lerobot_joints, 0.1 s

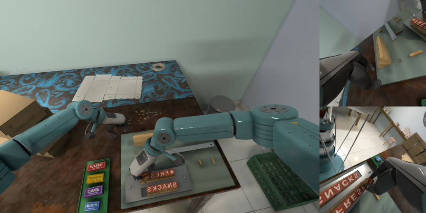R joints 66 23 -96 96 81 -50 -39, 343 4 841, 3 -7 -100, -30 95 -8, 8, tips 15 30 124, 16 62 125, 7 44 63. L joints 60 22 -69 60 85 -50 -45, 553 95 840, 0 1 -100, -37 93 1, 19, tips 15 -23 124, 15 -71 126, 6 -43 74. Torso joints 363. Base. Camera 129 -14 1421, 69 -12 -72, -18 -98 0
{"right_j1.pos": 65.8, "right_j2.pos": 23.2, "right_j3.pos": -95.6, "right_j4.pos": 96.1, "right_j5.pos": 81.4, "right_j6.pos": -49.5, "right_j7.pos": -39.4, "right_grip.pos": 8, "right_thumb_x.pos": 15.3, "right_thumb_y.pos": 29.9, "right_thumb_z.pos": 124.1, "right_index_x.pos": 16.0, "right_index_y.pos": 61.9, "right_index_z.pos": 125.3, "right_middle_x.pos": 6.8, "right_middle_y.pos": 44.1, "right_middle_z.pos": 62.8, "left_j1.pos": 59.7, "left_j2.pos": 22.2, "left_j3.pos": -69.3, "left_j4.pos": 59.7, "left_j5.pos": 84.7, "left_j6.pos": -50.0, "left_j7.pos": -45.5, "left_grip.pos": 20, "left_thumb_x.pos": 15.0, "left_thumb_y.pos": -22.8, "left_thumb_z.pos": 124.1, "left_index_x.pos": 15.0, "left_index_y.pos": -71.1, "left_index_z.pos": 125.7, "left_middle_x.pos": 6.2, "left_middle_y.pos": -43.4, "left_middle_z.pos": 74.4, "t1.pos": 363.3, "forward.pos": 0.0, "left.pos": 0.0, "turn_left.pos": 0.0}

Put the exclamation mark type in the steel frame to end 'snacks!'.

{"right_j1.pos": 65.5, "right_j2.pos": 18.9, "right_j3.pos": -94.4, "right_j4.pos": 88.6, "right_j5.pos": 94.7, "right_j6.pos": -57.6, "right_j7.pos": -65.8, "right_grip.pos": 0, "right_thumb_x.pos": 16.1, "right_thumb_y.pos": 39.7, "right_thumb_z.pos": 121.3, "right_index_x.pos": 16.9, "right_index_y.pos": 52.0, "right_index_z.pos": 122.3, "right_middle_x.pos": 6.8, "right_middle_y.pos": 44.1, "right_middle_z.pos": 63.5, "left_j1.pos": 59.7, "left_j2.pos": 22.2, "left_j3.pos": -69.2, "left_j4.pos": 59.7, "left_j5.pos": 84.8, "left_j6.pos": -50.0, "left_j7.pos": -45.6, "left_grip.pos": 20, "left_thumb_x.pos": 14.6, "left_thumb_y.pos": -22.7, "left_thumb_z.pos": 124.2, "left_index_x.pos": 14.7, "left_index_y.pos": -71.3, "left_index_z.pos": 125.7, "left_middle_x.pos": 6.1, "left_middle_y.pos": -43.4, "left_middle_z.pos": 74.5, "t1.pos": 363.2, "forward.pos": 0.0, "left.pos": 0.0, "turn_left.pos": 0.0}
